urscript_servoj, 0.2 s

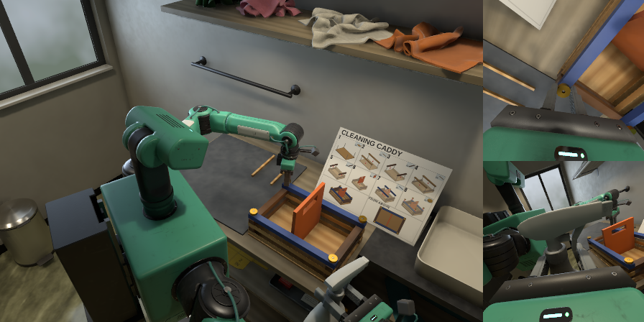R joints 71 106 -77 127 3 76 -88, 310 -321 313, -12 99 -1, 98 12 -17, 51. L joints 87 41 -84 101 -92 95 -166, 592 187 129, 0 1 -100, -71 -70 0, 25. Torso joints 566. Base. Camera -67 -596 1000, 40 69 -61, 86 -51 -2
servoj([1.2396, 1.8579, -1.3360, 2.2152, 0.0457, 1.3237, -1.5293]) # right
rq_move(137) # right
servoj([1.5122, 0.7101, -1.4587, 1.7570, -1.6041, 1.6554, -2.8942]) # left
rq_move(197) # left
set_torso([0.566])
set_base([0.000, 0.000, 0.0000])

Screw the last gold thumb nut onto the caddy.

servoj([1.2395, 1.8583, -1.3347, 2.2154, 0.0462, 1.3238, -1.5256]) # right
rq_move(148) # right
servoj([1.5127, 0.7086, -1.4591, 1.7554, -1.6036, 1.6567, -2.8943]) # left
rq_move(169) # left
set_base([0.000, 0.000, -0.0002])
